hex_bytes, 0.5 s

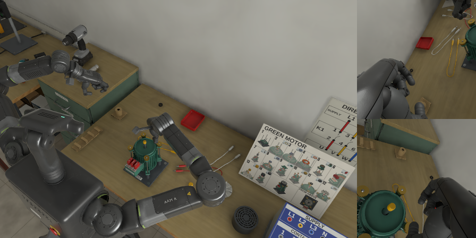R -65 972 751, -1 100 -1, -31 1 95, 21, tips 16 22 106, 17 72 107, 6 44 74, -10 40 66, -22 39 59. L -332 873 908, 0 100 1, -94 1 -35, 20, tips 17 -22 106, 17 -72 108, 6 -43 74, -10 -40 66, -22 -39 60. Base. Camera 1225, 4 75 66, 100 -5 0

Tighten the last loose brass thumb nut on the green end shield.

6BA7D1A8B7F380B691C818008008008008008008008008008008008008008008007FC7FA803800800800C9E800800800800800800800800800800800800800800800800800800
